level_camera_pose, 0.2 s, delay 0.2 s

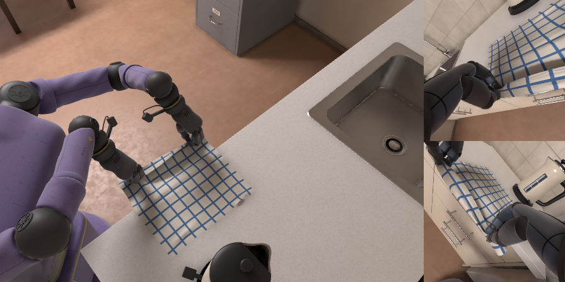R -207 891 448, 1 100 0, 84 0 -54, 0, tips 17 33 107, 26 44 107, 7 44 107. L -51 890 572, -1 100 0, -88 -1 47, 0, tips 18 -37 103, 26 -49 106, 7 -49 106. Camera 919, 2 84 54, 100 -2 0
R448723362501600500584500446000t500500500i500500500m500500500 L487722393499600500412499547000t500500500i500500500m500500500

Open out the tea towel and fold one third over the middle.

R452714358500600500584500446000t503531484i500481488m500488494 L492713387500600501412499547000t502482491i500517491m500508496
